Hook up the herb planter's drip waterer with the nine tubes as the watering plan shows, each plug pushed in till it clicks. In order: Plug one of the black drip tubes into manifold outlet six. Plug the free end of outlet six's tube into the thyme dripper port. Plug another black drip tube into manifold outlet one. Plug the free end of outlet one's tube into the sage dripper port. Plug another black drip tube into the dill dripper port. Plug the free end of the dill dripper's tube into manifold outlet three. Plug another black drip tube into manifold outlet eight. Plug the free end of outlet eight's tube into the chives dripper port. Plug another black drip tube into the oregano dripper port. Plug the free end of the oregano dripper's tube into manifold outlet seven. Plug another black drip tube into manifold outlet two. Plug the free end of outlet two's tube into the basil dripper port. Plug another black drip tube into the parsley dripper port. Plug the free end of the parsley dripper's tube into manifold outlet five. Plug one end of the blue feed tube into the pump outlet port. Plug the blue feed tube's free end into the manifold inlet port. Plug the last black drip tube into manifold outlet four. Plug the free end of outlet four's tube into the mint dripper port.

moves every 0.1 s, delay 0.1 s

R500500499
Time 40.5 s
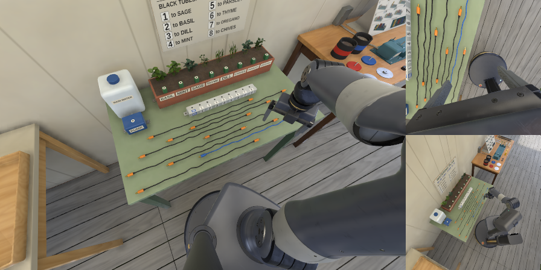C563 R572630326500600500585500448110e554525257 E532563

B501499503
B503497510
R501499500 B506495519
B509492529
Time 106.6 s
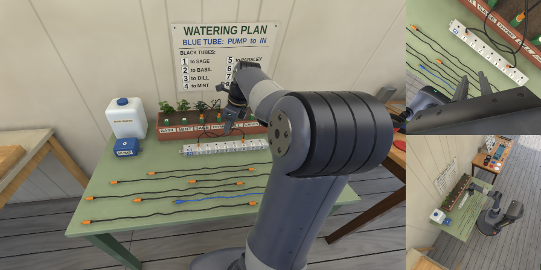C541 R528607375491599505545499589026e536534290 E494541

R531521497493489485500
R531521498494489485500
R531520497495490485500
R531520497496490484500
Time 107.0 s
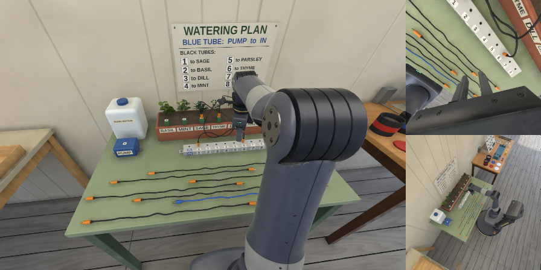C541 R542617374513599495530501595026e536536295 E494541

R532520498497490484500
R531520498497490484500
R530520497498490484500
R530520498498490484500
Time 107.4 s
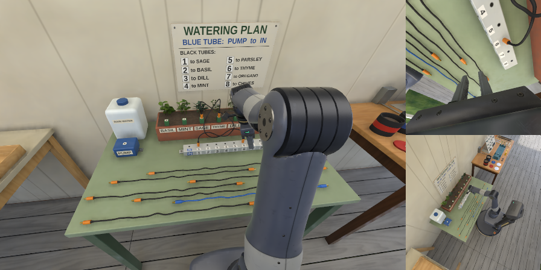C541 R556626373537593494515500599026e536538299 E494541

R530520498499490484500
R530520498500490484500
R529520497500490484500
R527518497501491486500
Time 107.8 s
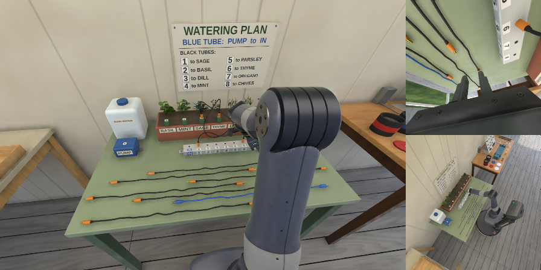C541 R569635372559581500500500600026e536540303 E494541

R524516498501492489500
R519513498501495492500
R512508498
R508505499500499499500
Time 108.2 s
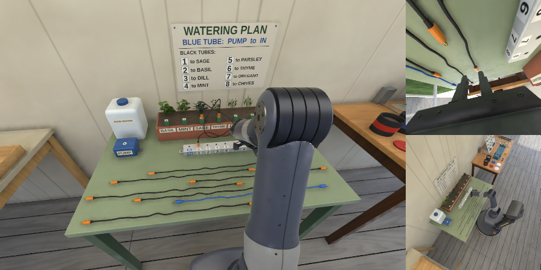C541 R579642372570571507490500600026e537541306 E494541

hold
R501500499
hold
hold
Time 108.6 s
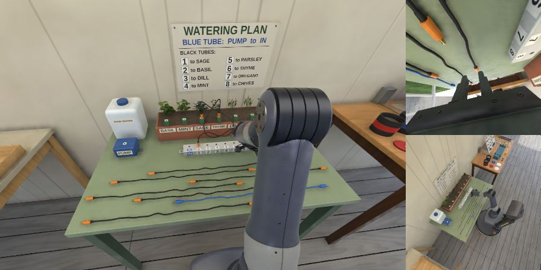C541 R580642372570571507490500599026e537542307 E494541

hold
R507503501500500500497
R513506503
R518508504500499500500
R521508504
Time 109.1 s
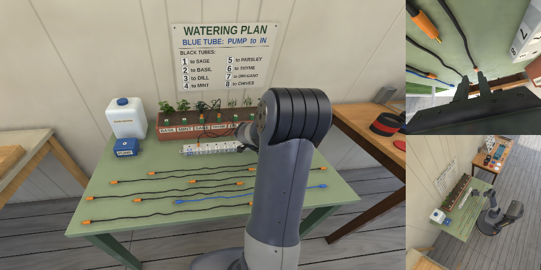C541 R584644373570571507490500599023e540543309 E494541

R519509504501499500500
R515509504
R510509502
R505510501
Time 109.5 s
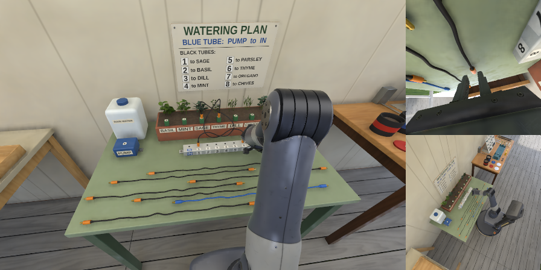C541 R591649374570571508489500599023e543545313 E494541

R502508500
R501505500
hold
R500500499
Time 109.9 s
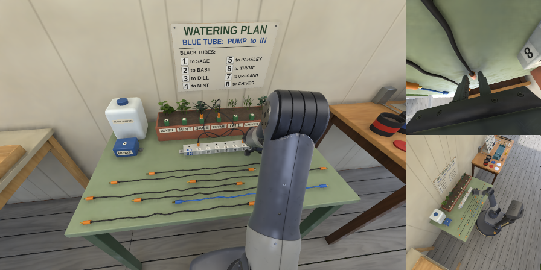C541 R592652375570571508488500599023e543547314 E494541

R500499499500500500478
hold
hold
hold
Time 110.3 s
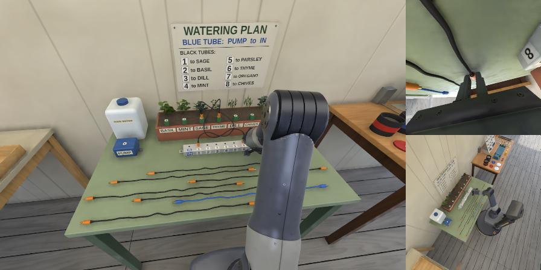C541 R592652375570571508488500599012e543547314 E494541

hold
hold
R498492500
R497483501500501501500
R496476503499505506500
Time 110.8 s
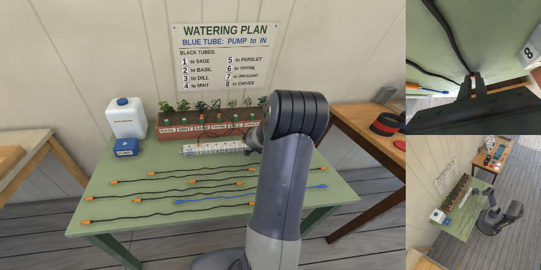C541 R592649375570571508489500599012e543545312 E494541

R494472504499509510500
R493469505500511513500
R492470506500511514500
R490472507501511515500
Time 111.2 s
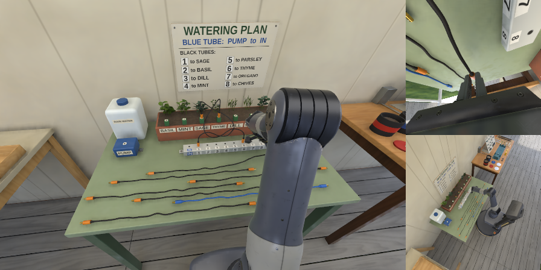C541 R589637377559581499502499600012e544542308 E494541

R488473508501512515500
R487474509502513514500
R485476510503512513500
R484479510503512513500
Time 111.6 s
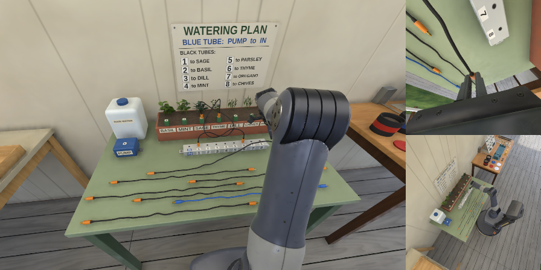C541 R583625381539592492520500598012e545542307 E494541

R482480511504512514500
R481484511504511514500
R480485512505512513500
R479487512506512513500
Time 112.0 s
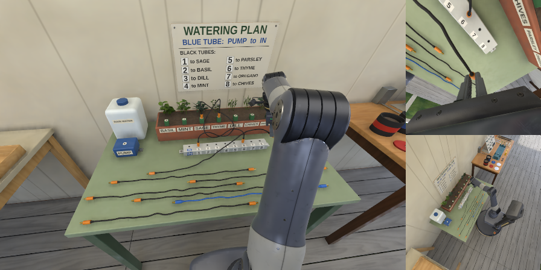C541 R575617386518598493538500593012e547544309 E494541

R479487511507512513500
R480487511507512513500
R479487511508512513500
R479489511508512512500
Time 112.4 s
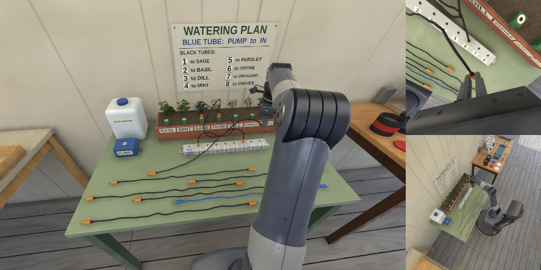C541 R565612392498600502554500584012e547543308 E494541

R480489511508512511500
R480490513509512511500
R481491514510511511500
R482494516510511510500
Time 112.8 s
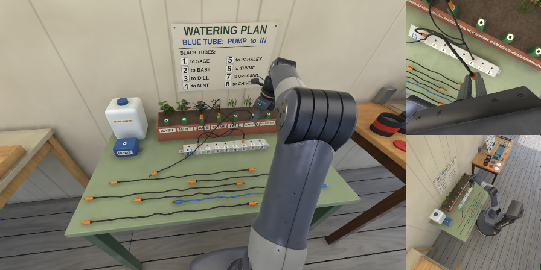C541 R556607397482597517569500573012e547541305 E494541

R484497518511512509500
R486499519511512509500
R488501521512512509500
R491504522512512508500
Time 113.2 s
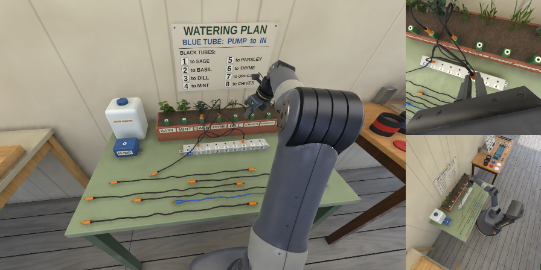C541 R549606406474590536581500559012e546540303 E494541

R494507522513512508500
R495509523513512507500
R496509522512511506500
R495509522510509504500
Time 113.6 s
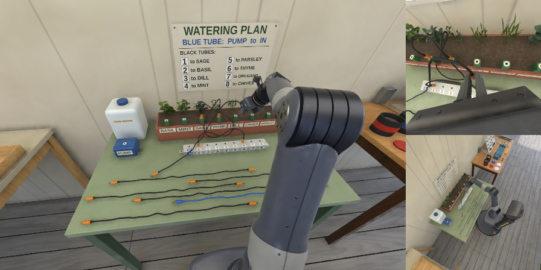C541 R546610416472578556590501543012e545541304 E494541

R495508521507506502500
R496507518504503501500
R497505513
R498503508
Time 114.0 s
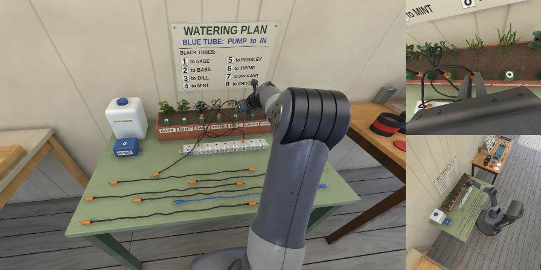C541 R544613425475572565593500536012e545543309 E494541

R499501504
hold
hold
hold
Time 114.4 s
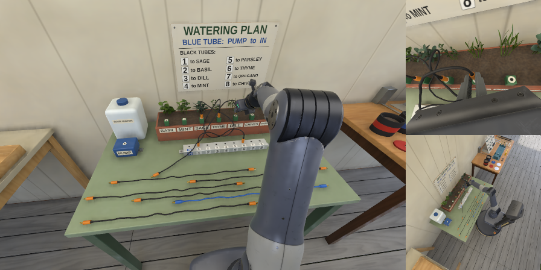C541 R544614427475572565593500536012e545544310 E494541

hold
hold
R500502499
R501505499501500501500
R501507499
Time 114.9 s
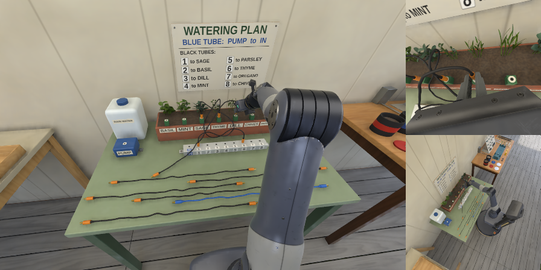C541 R544615427474571565593500536012e545544310 E494541

R501506499501500500500
R500505499
R500505499
hold
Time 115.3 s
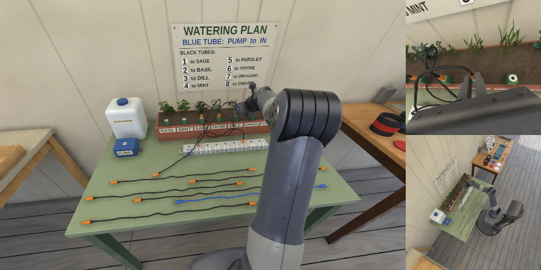C541 R544617427474570566593500536012e545544311 E494541

hold
hold
R500506499
R500509499
R500511499
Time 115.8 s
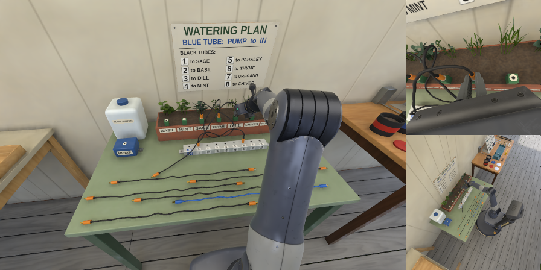C541 R544618427474570567593500536012e545544311 E494541

R500512499
R500513499
hold
R500506499
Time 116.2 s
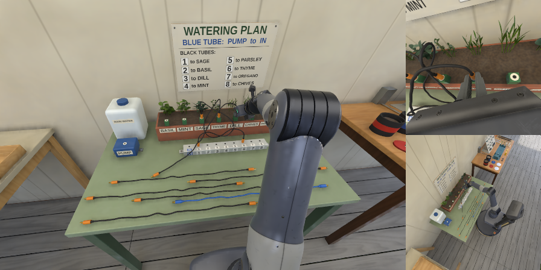C541 R544620427474569568593500536012e545545311 E494541

R500503499
R500502499
hold
hold
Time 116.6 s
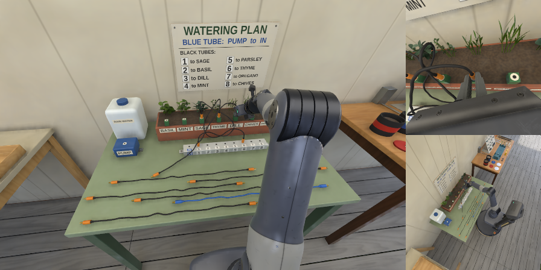C541 R544620427474570567593500536012e545545311 E494541

R500501499
R500500499499500500514
hold
hold
hold
